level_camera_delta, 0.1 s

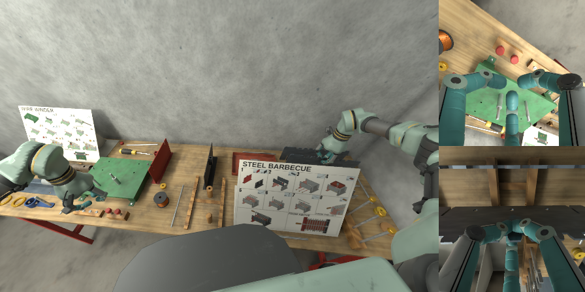R 504 580 467, 0 100 0, 81 0 -59, 0, tips 0 -5 145, 5 3 146, -8 5 146. L -453 534 241, 0 100 -1, -54 0 -84, 17, tips 0 17 133, 14 -9 133, -15 -8 133. Base. Camera 1522, 0 72 69, 100 0 0

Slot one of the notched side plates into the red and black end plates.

R491462497500500500549t500530474i463478457m538478459 L499500499500500500500t500500500i500500500m500500500 B500500500
